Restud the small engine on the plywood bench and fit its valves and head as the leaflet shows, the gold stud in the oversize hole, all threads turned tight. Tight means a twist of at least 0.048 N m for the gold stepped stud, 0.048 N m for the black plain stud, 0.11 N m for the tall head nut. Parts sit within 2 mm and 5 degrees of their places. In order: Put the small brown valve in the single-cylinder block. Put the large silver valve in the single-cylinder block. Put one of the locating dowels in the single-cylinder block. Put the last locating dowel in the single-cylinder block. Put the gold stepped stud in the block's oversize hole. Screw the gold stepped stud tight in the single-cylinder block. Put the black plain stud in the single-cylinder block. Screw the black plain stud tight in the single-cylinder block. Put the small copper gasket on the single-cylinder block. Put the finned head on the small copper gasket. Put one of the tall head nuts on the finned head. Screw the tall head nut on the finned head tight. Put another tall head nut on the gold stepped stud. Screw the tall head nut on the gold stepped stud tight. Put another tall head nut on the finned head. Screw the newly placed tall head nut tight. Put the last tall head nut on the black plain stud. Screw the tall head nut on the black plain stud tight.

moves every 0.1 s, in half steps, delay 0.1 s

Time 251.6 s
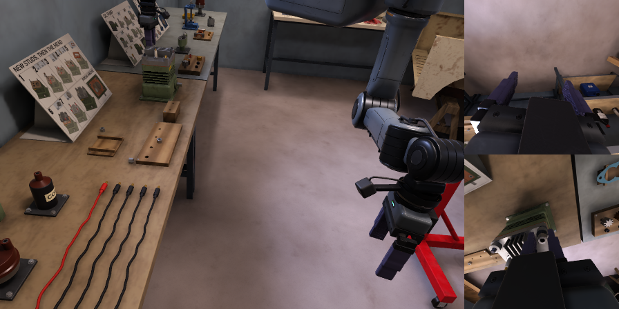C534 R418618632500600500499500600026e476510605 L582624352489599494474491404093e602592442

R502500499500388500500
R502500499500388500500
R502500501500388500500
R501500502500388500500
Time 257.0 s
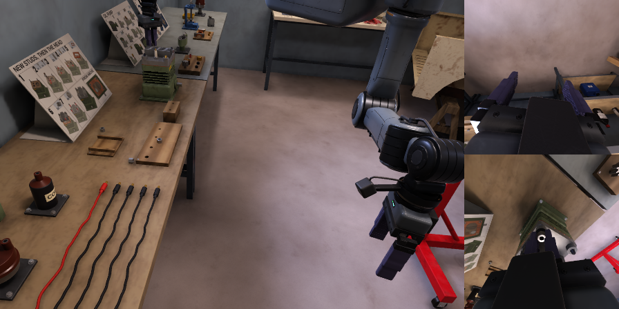C534 R419618632501600500588499548016e480519606 L583624352489599493474491404093e602592442

R495500503499604502510
R497500503501564502500
hold
hold
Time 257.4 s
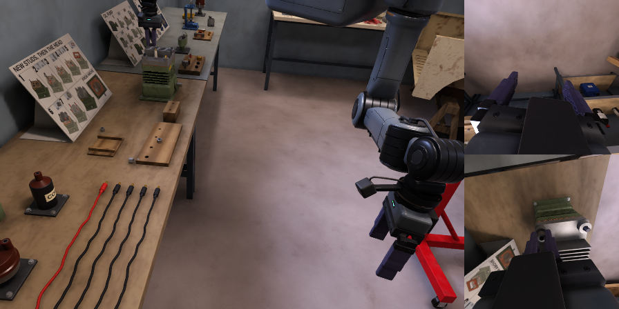C534 R419618632500600499600500499016e481523606 L583624352489599493474491404093e602592442

hold
hold
R500500500500492500500
R500498500500452500500
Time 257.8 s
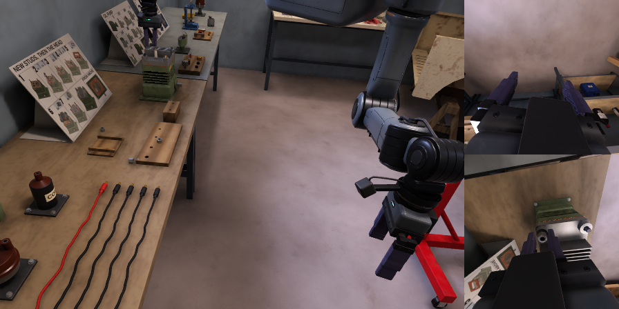C534 R418618632500600500600500502026e481523606 L583624352489599494474491404093e602592442

R500498500500408500500
R498500499500390500500
R500500500500388500500
R500500500500388500500e492478500
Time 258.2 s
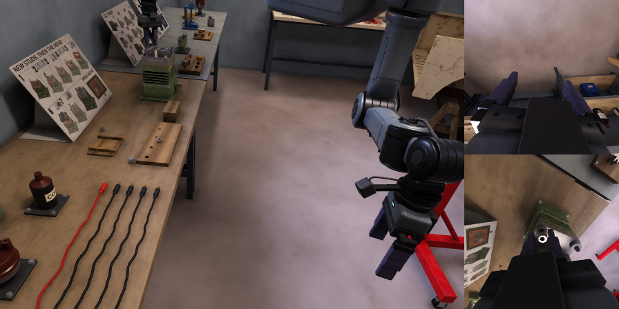C534 R418618632500600500570500572026e479516606 L583624352489599494474491404093e602592442

R499500502500388500500
R500500500500388500500
R500500500500388500500
R500500500500388500500
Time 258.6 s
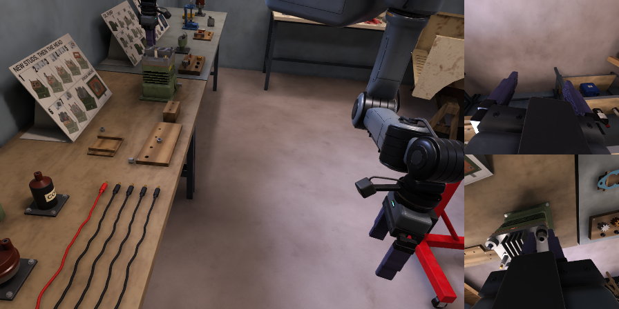C534 R418618632501600500490500599026e476510605 L583624352489599493474491404093e602592442

R500500500500388500500
R500500500500388500500
R500500500500388500500
R500500500499388502500
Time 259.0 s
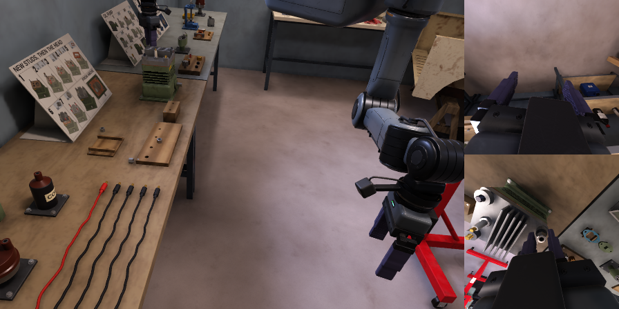C534 R418618632501600500417500556026e473504603 L583624352489599494474491404093e602592442

R498500499499388502500e489480493
R500500500500388500500
R498498499500388500500
R500500500500388500500
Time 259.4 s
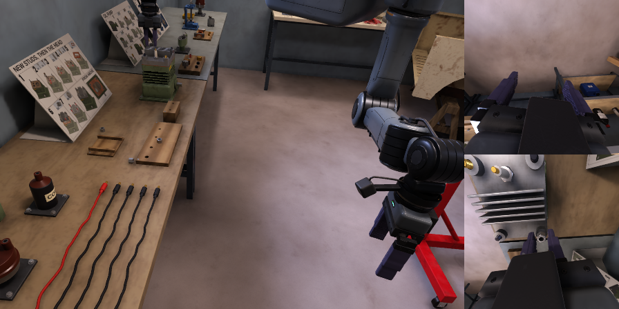C534 R418618632500600500404500472026e470499601 L583624352489599494474491404093e602592442

R500500500500388500500
R499500502500388500500e487486488
R500500500500388500500
R500500500499388502500
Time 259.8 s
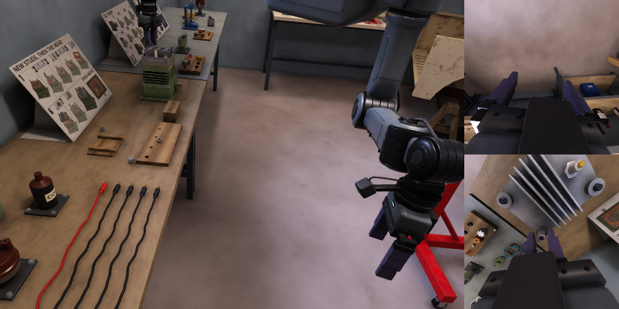C534 R418618632500600500459500409026e466496598 L583624352489599494474491404093e602592442

R500500500499388502500
R500500500500388500500
R500500500500396500474e488496491
R500500500500438500500
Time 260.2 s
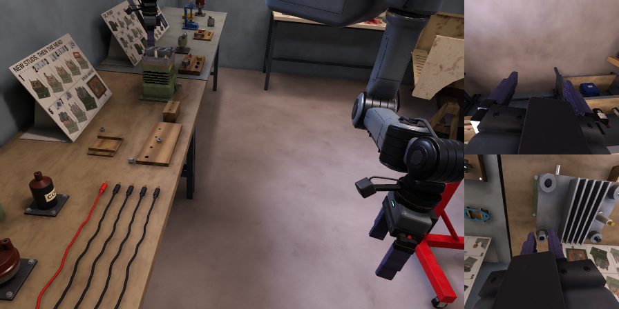C534 R418618632500600500542500409026e462494595 L582624352489599493474491404093e602592442

R500500500500480500500
hold
hold
hold
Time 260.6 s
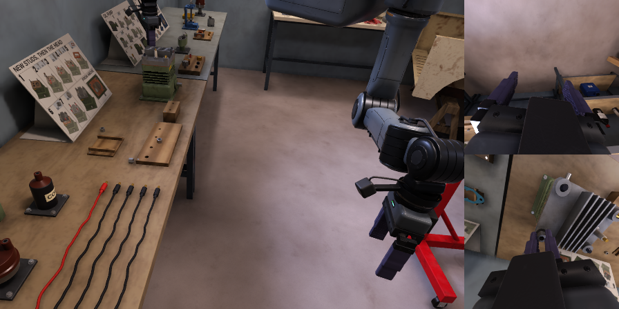C534 R418618632500600500550500413016e462493595 L583624352489599493474491404093e602592442

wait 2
R499500502500550500500
R499500502500600500500
R499500502500612500500
R500500500500614500500
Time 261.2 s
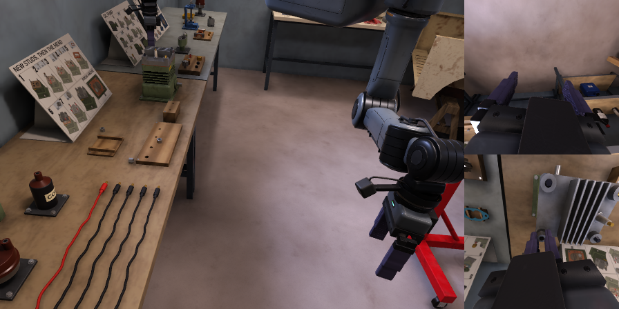C534 R418618632500600500503500400016e464495597 L583624352489599493474491404093e602592442

R500500500500616500500e520516518
R500500500500614500500
R500500500500614500500
R500500500500614500500
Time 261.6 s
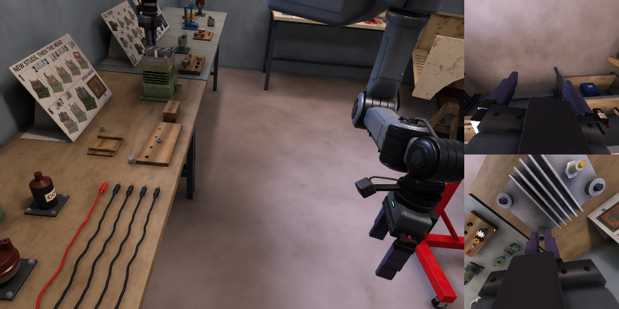C534 R418618632500600500424500435016e468498600 L583624352489599494474491404093e602592442

R498500499500614500500
R499500498500614500500
R499500498500614500500e521524516
R499500498500614500500
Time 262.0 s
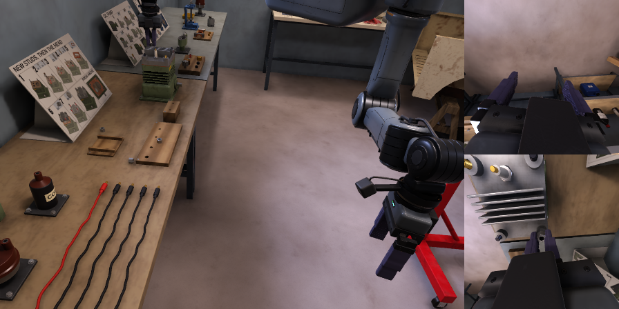C534 R419618632500600500402500518016e472502603 L583624352489599494474491404093e602592442

R496500499500614500500
R496500499500614500500
R496500499499616502500
R496500499499614502500
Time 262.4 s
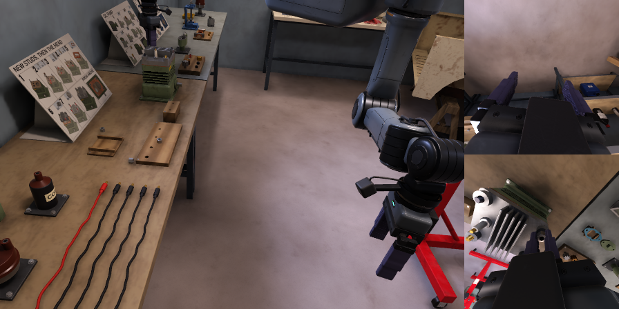C534 R419618632501600500452500588016e476508605 L583624352489599493474491404093e602592442

R496498499500614500500e513534506
R496498501500614500500
R496498501499614502500
R496498501501614502500
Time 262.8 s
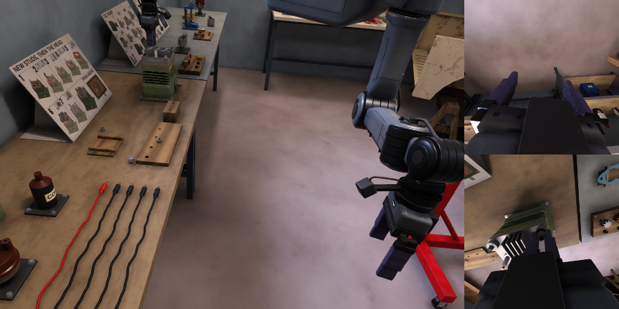C534 R419618632501600500538500593016e479515606 L583624352489599493474491404093e602592442

R496498501502614501500
R496498501500614500500
R495498503499616502500
R497500503501606502510
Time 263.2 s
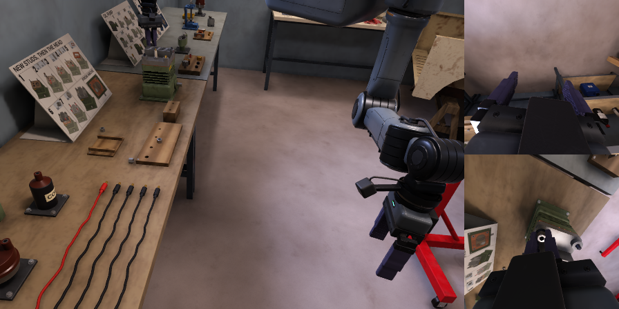C534 R419618632501600499596500529016e480521606 L583624352489599493474491404093e602592442

R497500503502564501500
R498498501500522500500
hold
R499500502499492502500
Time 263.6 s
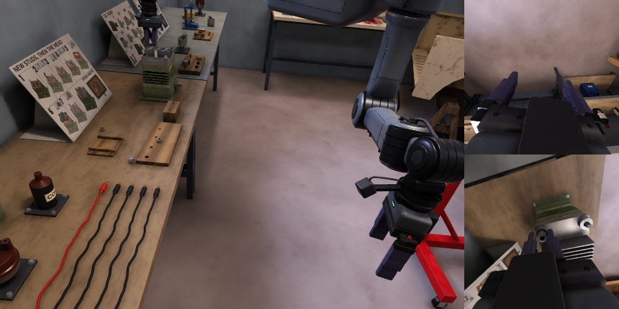C534 R418618632500600499599499488026e481523605 L582624352489599493474491404093e602592442

R499500502499450502500
R500500500502408501500
R500500500502390501500e493478504
R500500500500388500500
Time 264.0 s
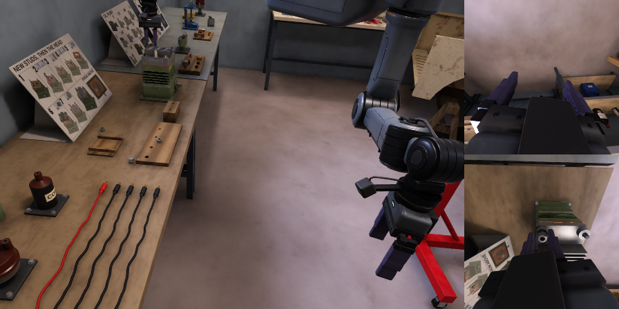C534 R418618632500600500593500536026e480520606 L582624352489599494474491404093e602592442

R500500500500388500500
R500500500500388500500
R500500500500388500500
R500500500500388500500
